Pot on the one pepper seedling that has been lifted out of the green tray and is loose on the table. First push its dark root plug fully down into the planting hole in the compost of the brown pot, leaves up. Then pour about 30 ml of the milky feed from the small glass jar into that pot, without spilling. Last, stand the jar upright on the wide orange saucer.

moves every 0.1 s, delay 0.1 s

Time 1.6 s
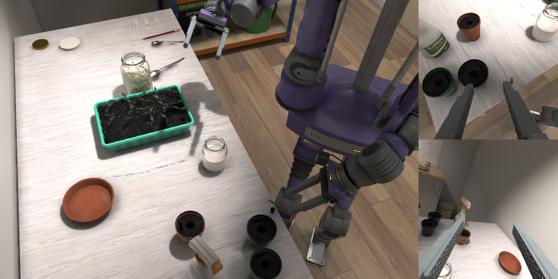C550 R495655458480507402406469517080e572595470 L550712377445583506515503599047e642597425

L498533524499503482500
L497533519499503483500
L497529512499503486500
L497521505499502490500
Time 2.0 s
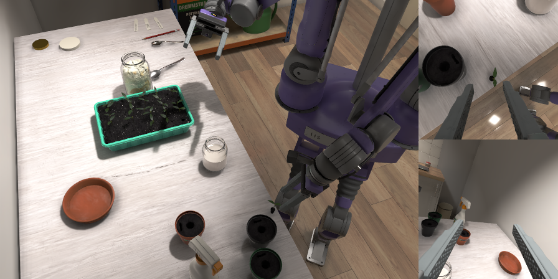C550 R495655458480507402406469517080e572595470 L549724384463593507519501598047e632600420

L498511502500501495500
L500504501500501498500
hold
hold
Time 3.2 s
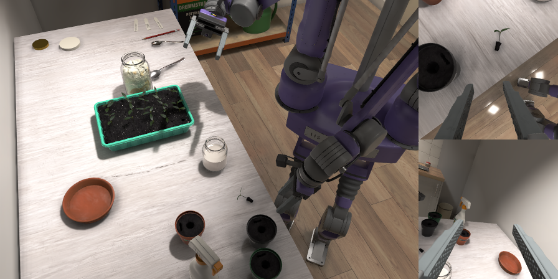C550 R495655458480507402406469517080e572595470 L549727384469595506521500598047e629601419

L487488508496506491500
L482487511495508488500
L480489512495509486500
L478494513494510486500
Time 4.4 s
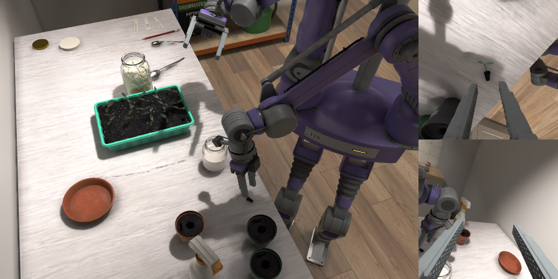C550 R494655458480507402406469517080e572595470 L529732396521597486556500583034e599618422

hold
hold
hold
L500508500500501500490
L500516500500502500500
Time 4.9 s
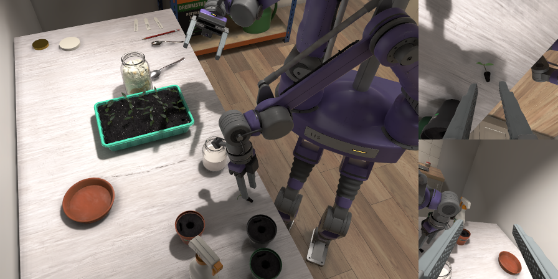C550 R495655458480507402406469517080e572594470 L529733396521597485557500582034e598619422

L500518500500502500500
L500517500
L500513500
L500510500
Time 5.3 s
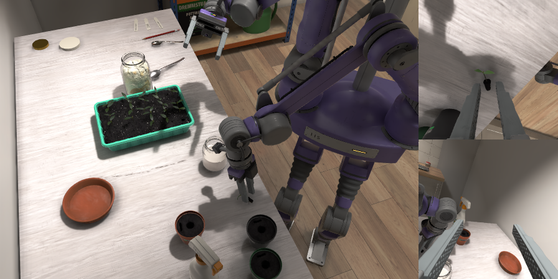C550 R495655458480507402406469517080e572595470 L529741396521597485559500581024e595622421

L500506500
L500503500
hold
L500501500500500500485
hold
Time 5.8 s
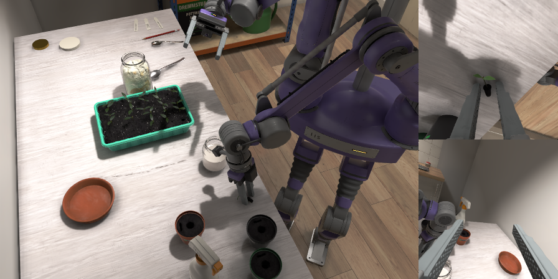C550 R495655458480507402406469517080e572595470 L529743396521597485559500581024e594623421

hold
hold
hold
hold
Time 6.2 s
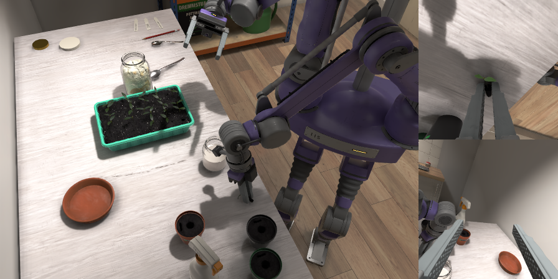C550 R495655458480507402406469517080e572595470 L529743396521597485559500581011e594623421

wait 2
L498492500502498506500
L497482501505496512500
L496476500506495515500
L493476498506495516500
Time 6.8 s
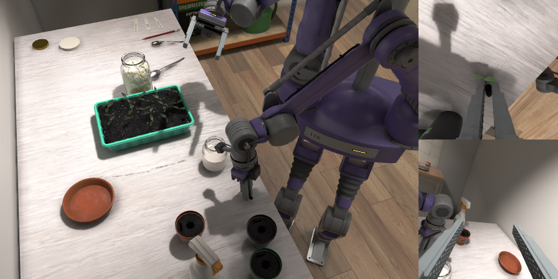C550 R495654458480507402406469517080e572595470 L528736396508599491554503584011e601616420

L488478495506495516500
L485481492506496517500
L483482490506496517500
L481483488506495516500
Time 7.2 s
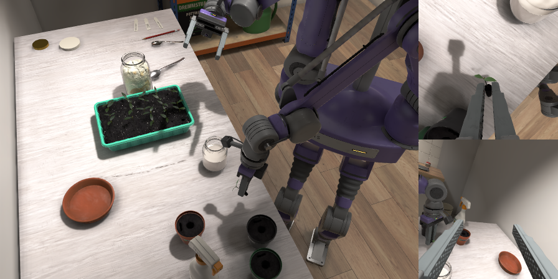C550 R495655458480507402406469517080e572595470 L522728393483599500547508588011e611610419

L480484486506495516500
L479486486506495517500
L478487486506495517500
L478488485506495516500
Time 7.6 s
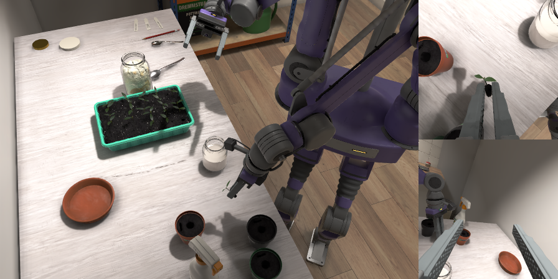C550 R495655458480507402406469517080e572595470 L512721387460591506538510592011e614609417

L478489483506495516500
L478490483506495517500
L478491483506495517500
L478492483506495517500
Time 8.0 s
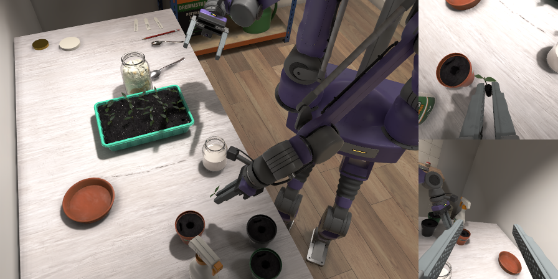C550 R495655458480507402406469517080e572595470 L503717380439578510528509595011e614611413

L477493483506495517500
L478495483506495516500
L478498483506495516500
L479501482506495517500
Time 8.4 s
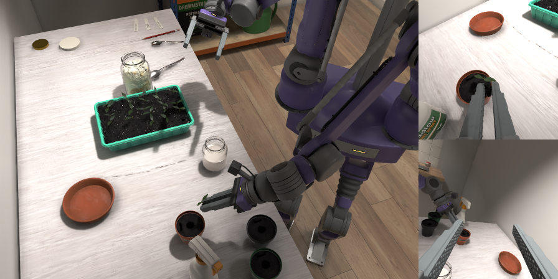C550 R495655458480507402406469517080e572595470 L493714372421560511519506598011e609616407

L481504485506495517500
L485507488506496516500
L491510493505496513500
L497511497504497510500
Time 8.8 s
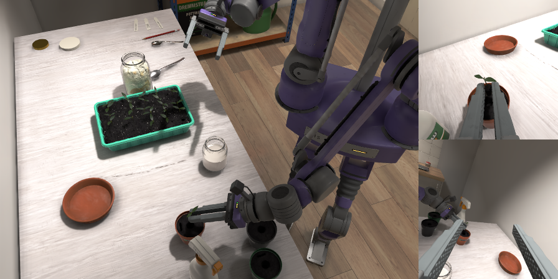C550 R495655457480507402406469517080e572595470 L486718367408537510511501599011e603626400

L500507500502498506500
hold
L500500500
L500500500
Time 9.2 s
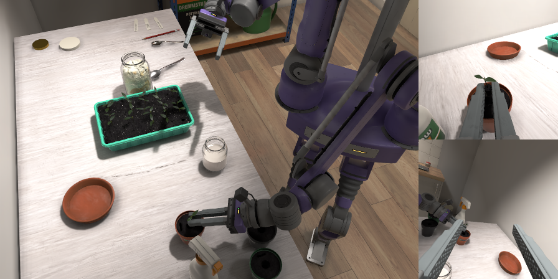C550 R495655458480507402406469517080e572595470 L486719367406534509510500600011e601629399

L500501500
L498504500
L497508501
L497511501
L499511500
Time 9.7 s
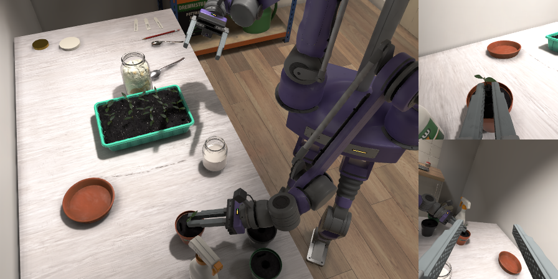C550 R495655458480507402406469517080e572595470 L486721367406534509510500600011e600631398

L500510500
L500508500
L500506500
L500503500500500500512
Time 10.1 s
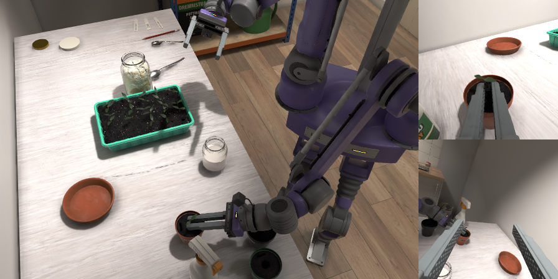C550 R495655458480507402406469517080e572595470 L485725367406534509510500600011e598633397

hold
hold
hold
hold
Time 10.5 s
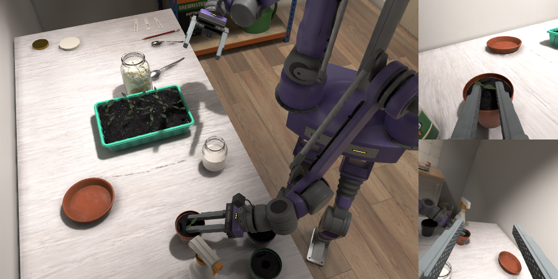C550 R495655458480507402406469517080e572595470 L485726367406534509510500600023e598634397

hold
R500511496504497500500 L510497499
R500524492507493499500 L520492499
R501533489510490498500 L526487498
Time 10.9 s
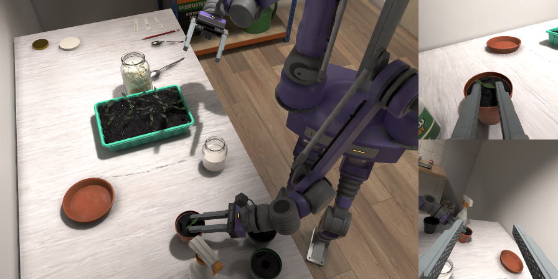C550 R495659456485512402406469511080e569594472 L490724367406534509510500600023e601631397

R501539488513489498500 L530483498500500499500
R500541487514488499500 L537481497501497494500
R501541488514488499500 L542481497502494489500
R501541489514488498500 L542483497502492486500
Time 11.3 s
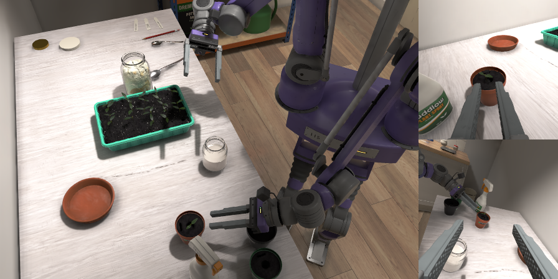C550 R495679450504533406405472486080e559595476 L508716365410544504503498600023e612618401

R501541489514488498500 L540485498502492485500
R500541488514488498500 L538486498501491485500
R500541488514488498500 L538486497501491484500
R500541489514489499500 L539486498502491484500
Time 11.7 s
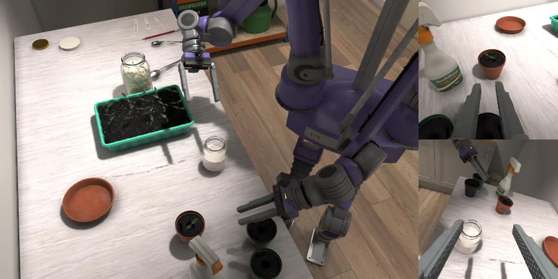C550 R495697444522551417409480463080e548598476 L525709364423564495490496599023e626604413

R500541489513489499500 L540486498502491484500
R501540489513488498500 L540486498502491485500
R502539489514488498500 L539486498502491485500
R505537488514488499500 L538486498502491484500
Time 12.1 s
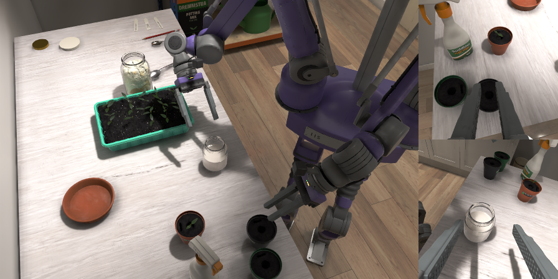C550 R496712440536563431416490447080e537603473 L540704364439578488477497597023e640597424

R509533488513489499500 L537486499502492485500
R509524491510492499500 L529489499501494489500
R507515494506495500500 L519493499500496493500
R504507497503497500500 L509497500500498496500
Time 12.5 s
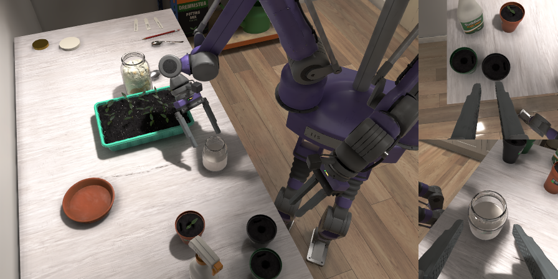C550 R499723436544571446423499436080e532607468 L553699363454588485468500595023e648595432

R502502499
hold
R500500500
R500501499
R502504497
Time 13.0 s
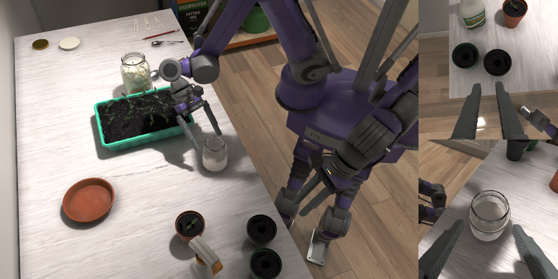C550 R499724436545572447424500435080e532607468 L553699363456588485467500594023e648595432

R505507495
R507510492
R508512491
R508513490
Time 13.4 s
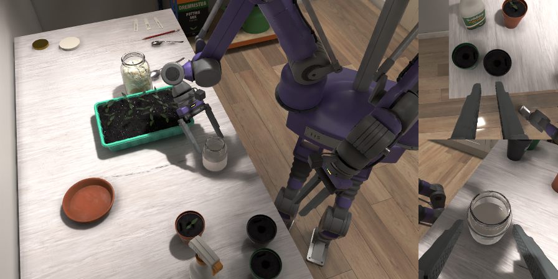C550 R502728433545572447424500435080e529609466 L553699363456588485467500595023e648595432

R509514489
R509514490
R508513491
R506511492
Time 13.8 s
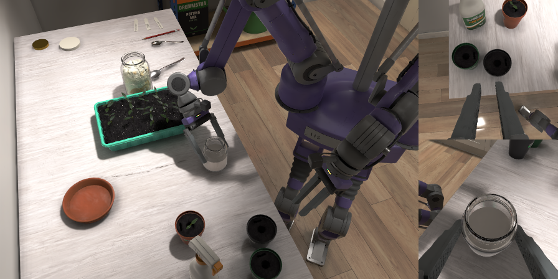C550 R506734429545572447424500435080e526612463 L553699363456588485467500595023e648595432

R505508494
R503505496
R502503498
hold
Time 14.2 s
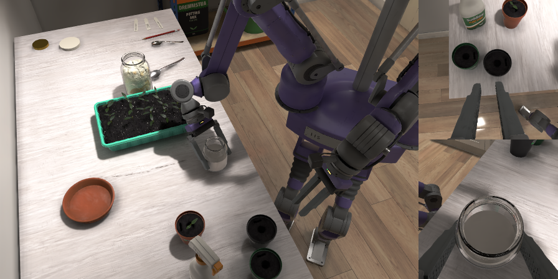C550 R508737426545572447424500435080e524613462 L553699363456588485467500595023e648595432

hold
R500500500500500500460
R500500500500500500460
R500500500500500500460
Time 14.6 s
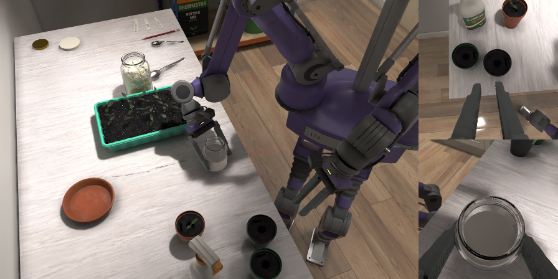C550 R508737426545572447424500435077e524613462 L553699363456588485467500595023e648595432

R500500500500500500490
R500500500500500500490
R500500500500500500490
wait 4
R500490499
R498481497
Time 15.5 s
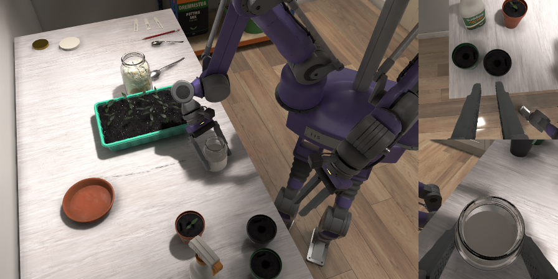C550 R507736426545572447424500435077e525612462 L553699363456588485467500595023e648595432

R489479487503501502500
R478483476505503504500
R471488468506504505500
R469493465507504505500
